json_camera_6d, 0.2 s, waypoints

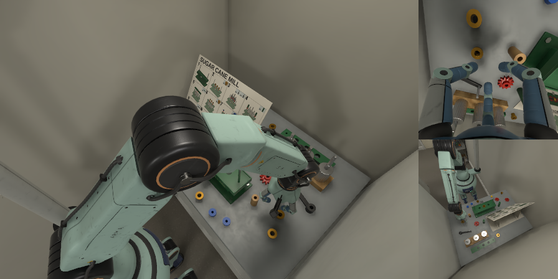R 232 203 719, 7 57 82, -49 -70 53, 44, tips 0 -30 146, 26 15 146, -27 15 146. Base. Camera 1659, -7 -57 -82
{"arm": {"position": [0.232, 0.203, 0.719], "rotation": [-0.871, 0.436, -0.225, -0.485, -0.697, 0.528], "gripper": 0.044, "thumb": [0.000, -0.030, 0.146], "index": [0.026, 0.015, 0.146], "middle": [-0.027, 0.015, 0.146]}, "base": [0.000, 0.000, 0.000]}

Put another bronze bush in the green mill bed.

{"arm": {"position": [0.243, 0.237, 0.719], "rotation": [-0.862, 0.451, -0.230, -0.500, -0.686, 0.528], "gripper": 0.045, "thumb": [0.000, -0.029, 0.146], "index": [0.025, 0.015, 0.146], "middle": [-0.027, 0.015, 0.146]}, "base": [0.000, 0.000, 0.000]}
